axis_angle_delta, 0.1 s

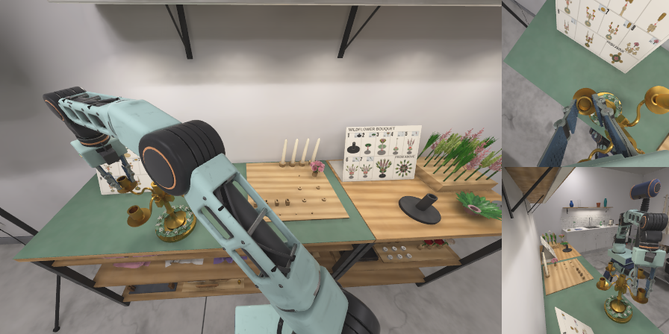R 439 557 266, 14 15 -98, 78 -62 1, 33. Base. Camera 5 132 676, 76 -3 -64, -4 -100 0

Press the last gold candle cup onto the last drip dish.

position: 0.0 0.0 0.1; rotation: 0.86 -0.04 -0.51 0.1; gripper: 7.3
